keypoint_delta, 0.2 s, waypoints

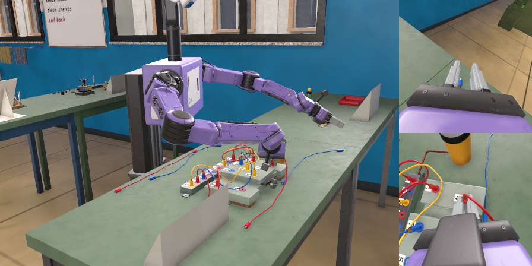R 268 533 1367, 17 72 67, 97 0 -25, 12. L 623 469 1645, 87 50 -3, -4 0 -100, 27. Base. Camera 605, -1 29 96, 100 3 0

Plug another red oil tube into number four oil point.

R500508500511502496488502502 L501501499500500501500500501 B500500500
